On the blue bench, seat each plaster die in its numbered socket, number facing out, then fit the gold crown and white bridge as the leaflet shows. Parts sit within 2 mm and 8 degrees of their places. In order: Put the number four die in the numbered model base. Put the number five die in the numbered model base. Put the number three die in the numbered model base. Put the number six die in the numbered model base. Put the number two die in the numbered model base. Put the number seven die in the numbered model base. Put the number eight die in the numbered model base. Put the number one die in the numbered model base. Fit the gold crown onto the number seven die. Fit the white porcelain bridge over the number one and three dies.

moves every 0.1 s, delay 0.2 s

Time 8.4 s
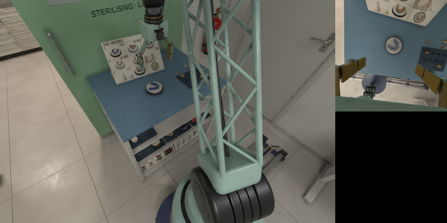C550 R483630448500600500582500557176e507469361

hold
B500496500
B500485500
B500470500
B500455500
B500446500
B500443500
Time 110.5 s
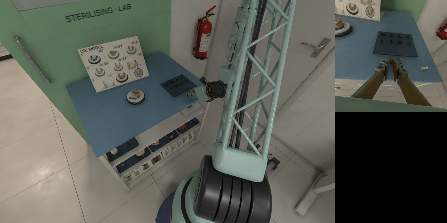C550 R537683439464571561586500551014e571505396

hold
hold
hold
R500500500500500500514
hold
hold
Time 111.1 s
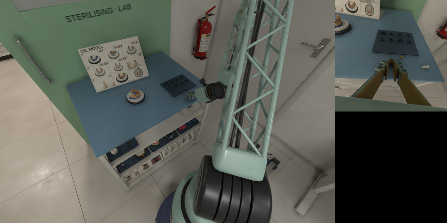C550 R538686439464571561586500551014e572508398

hold
hold
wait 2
R500495500
R500489500
R500481500500500499500
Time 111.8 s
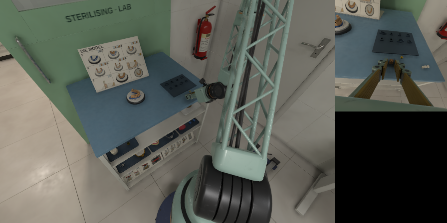C550 R538686439464571561586500551028e572508398

R500477501499500498514
R499478502497498492500
R499482503495497486500
R497488505491496480500
R497494507488497476500
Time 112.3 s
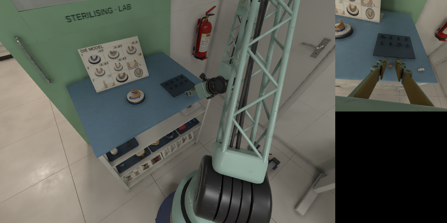C550 R538677439466573560586497552041e566497391

R495497507484498477500
R494498507482500481500
R497497506483501485500
R500498505487502489500
R502499503492502493500
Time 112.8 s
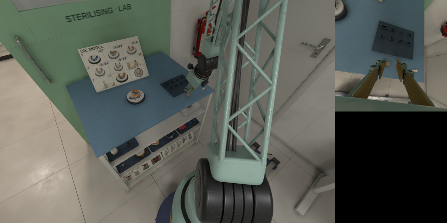C550 R536674442490591541578482559042e542482381

R500499502495502497500
R496499502496501499500
R493499502496501501500
R494499502495501501500
R499500502495501500500
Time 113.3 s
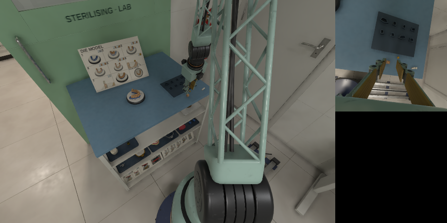C550 R535673444500596527578483560042e534481380

R502501502496501499500
R502501501496501498500
R501500501496501499500
R500500502496501499500
R499500502496501499500
